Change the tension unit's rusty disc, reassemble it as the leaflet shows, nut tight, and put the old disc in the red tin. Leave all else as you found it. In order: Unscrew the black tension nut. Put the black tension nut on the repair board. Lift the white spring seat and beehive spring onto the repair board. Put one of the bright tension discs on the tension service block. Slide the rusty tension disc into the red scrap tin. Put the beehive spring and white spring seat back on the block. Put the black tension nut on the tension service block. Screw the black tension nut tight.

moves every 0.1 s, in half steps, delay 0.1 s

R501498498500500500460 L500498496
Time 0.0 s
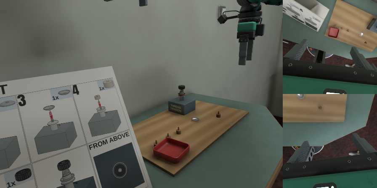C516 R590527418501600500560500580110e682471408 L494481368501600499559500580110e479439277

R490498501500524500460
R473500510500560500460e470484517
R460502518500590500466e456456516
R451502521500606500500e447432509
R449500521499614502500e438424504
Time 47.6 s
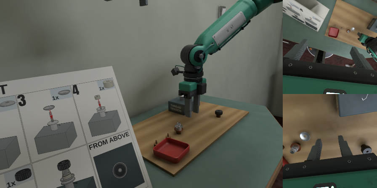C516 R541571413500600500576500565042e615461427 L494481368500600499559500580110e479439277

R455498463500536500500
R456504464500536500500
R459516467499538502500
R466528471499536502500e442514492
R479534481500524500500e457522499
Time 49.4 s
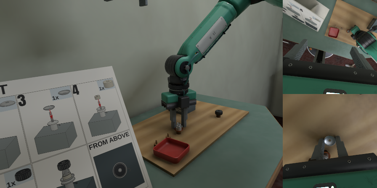C516 R529579404500600500595500531029e597462425 L494481368501600499559500580110e479439277

R505424512
R510412531
R516418557
R522428579
R527444594
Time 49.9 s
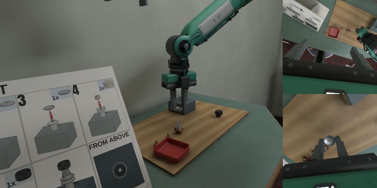C516 R531560413500600500595500531029e612456425 L494481368501600499559500580110e479439277

R528454601503500499500e559514510
R527466603
R526474600
R520486578
R515498555
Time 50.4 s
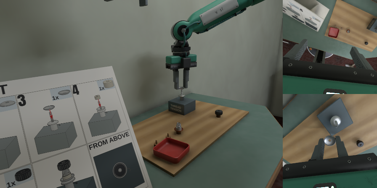C516 R538550439500600500595500531029e624459427 L494481368500600499559500580110e479439277

R508502526
hold
hold
hold
hold
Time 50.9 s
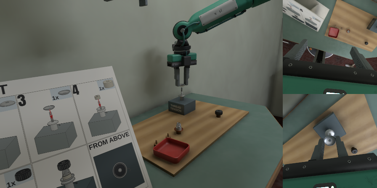C516 R539551444500600500595500531029e625460427 L494481368501600499559500580110e479439277

R501502498
R499508497
R500514496
R500518496
R501524498
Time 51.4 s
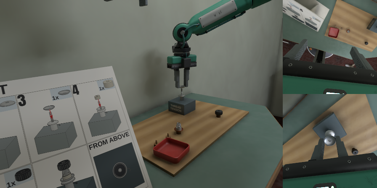C516 R539554444500600500595500531029e624461427 L494481368501600499559500580110e479439277

R501530498
R501528498
R500522496
R500512496
hold
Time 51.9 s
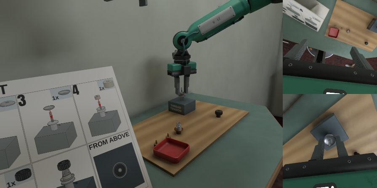C516 R539561444500600500595500531029e622463428 L494481368501600499559501580110e479439277

hold
R501496498500500500510
R501496498500500500508
hold
hold
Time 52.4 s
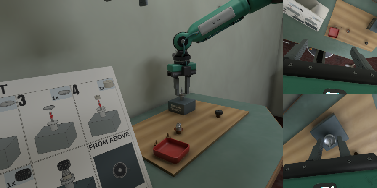C516 R539561444500600500595500531037e622463428 L494481368501600499559500580110e479439277

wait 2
R500478496500498500493
R499456493500494500500
R495436472500486500500
R489432447500480500500
R482444423500476500500e494478490
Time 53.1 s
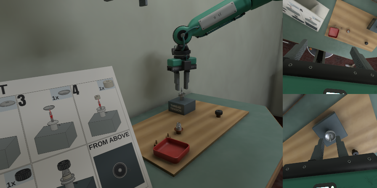C516 R538551440500600500593500538030e624459426 L494481368501600499559501580110e479439277

R479464407500474500500
R478486398500474500500
R475500394500474500500
R477516395500474500500
R476530397500472500500
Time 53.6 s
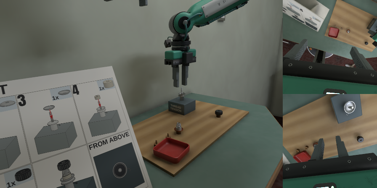C516 R532546416500600501582500558030e617453423 L494481368501600499559501580110e479439277

R478544405498474499500
R481558416498474499500e429516499
R485574434500474500500e432530503
R490580453499476502500
R496570475499484502500
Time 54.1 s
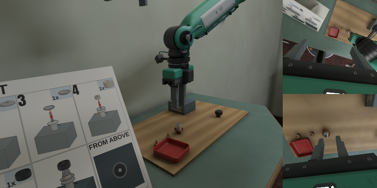C516 R527561396500600500566499576030e600457423 L494481368501600499559500580110e479439277

R500554488500490500500
R500542496
R499532497
R499518497
hold
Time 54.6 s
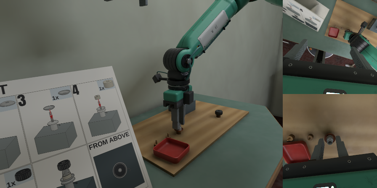C516 R527574394500600500561500580030e594462423 L494481368500600499559500580110e479439277

hold
hold
R501498498500500500483
hold
hold
hold
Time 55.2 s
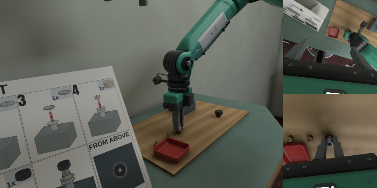C516 R527574394500600500561500580017e594462424 L494481368501600499559500580110e479439277

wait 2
R501490498
R501482498
R501476498
R502476497
R500484496
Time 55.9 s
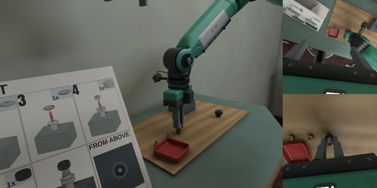C516 R527571394500600500561500580017e596460423 L494481368501600499559500580110e479439277

R499492497
hold
hold
hold
B499505500
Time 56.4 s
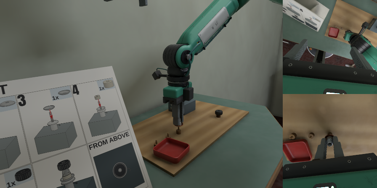C516 R527570394500600500561500580017e596459423 L494481368501600499559500580110e479439277

B498518500
B497534500
B496547501
B495552501
B495548501
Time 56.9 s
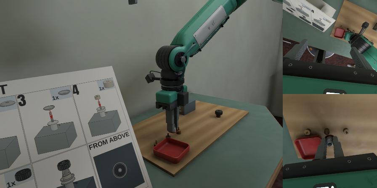C516 R517570378501600500560499580017e586459408 L484481352501600499559500581110e470439261

B497537501
R508502507499500502500 B498521500
hold
hold
hold
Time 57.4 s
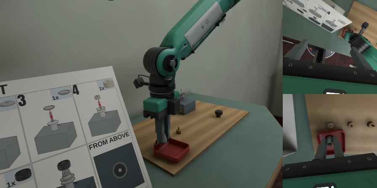C516 R512570370500600500560500580017e581459399 L479481344501600499559500581110e465439253

hold
hold
hold
hold
hold
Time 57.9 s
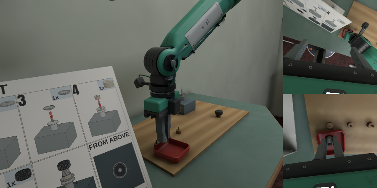C516 R512570369500600500560500580017e581459399 L479481344501600499559500581110e465439253

hold
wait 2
R502498497500502500500
R507500495500504500500
R513502494500506500500
R510502494500506500500
